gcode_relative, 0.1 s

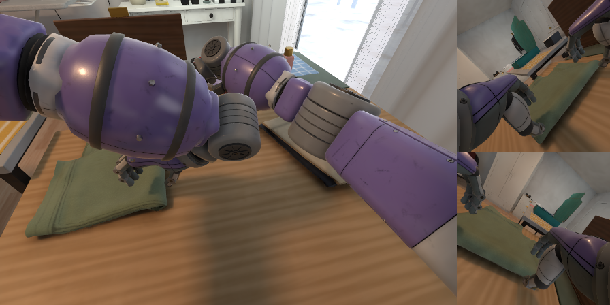R 687 30 63, 4 34 -94, 12 93 34, 48, tips 15 15 124, 21 78 125, 4 79 125, -12 79 122. L 501 53 68, 13 29 -95, -41 -86 -32, 47, tips 15 -16 124, 21 -78 125, 4 -78 125, -13 -79 121. Base. Head -16 45. Camera 218 -22 385, 68 -19 -71, -27 -96 0

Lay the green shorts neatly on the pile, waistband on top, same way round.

T1 G91 G1 X-0.3 Y0.6 Z-1.0 A0.0 B0.0 C0.0 S48.3
T2 G91 G1 X-0.3 Y-3.0 Z-2.3 A0.3 B-0.3 C1.7 S47.7
